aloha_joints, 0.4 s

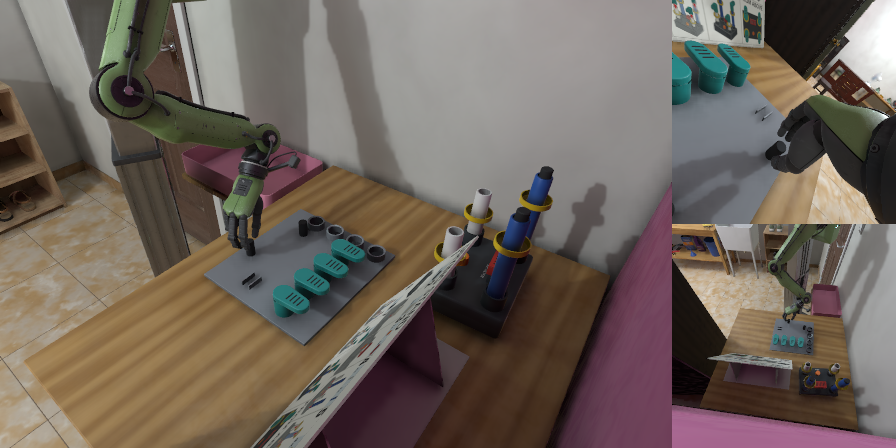R joints -38 29 104 -100 146, 81 -409 54, -6 -6 -100, -70 -71 9, 33, tips 15 23 124, 24 71 126, 7 71 126, -10 40 66. Torso joints 894. Base. Camera -30 -1159 662, 31 73 -61, 92 -39 0
[-0.660, 0.499, 1.821, -1.739, 2.542, 0.34, 0.015, 0.023, 0.124, 0.024, 0.071, 0.126, 0.007, 0.071, 0.126, -0.010, 0.040, 0.066, 0.894, 0.000, 0.000, 0.000]

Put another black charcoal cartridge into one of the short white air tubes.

[-0.644, 0.489, 1.790, -1.729, 2.545, 0.34, 0.015, 0.023, 0.124, 0.024, 0.071, 0.125, 0.007, 0.071, 0.126, -0.010, 0.040, 0.065, 0.894, 0.000, 0.000, 0.000]
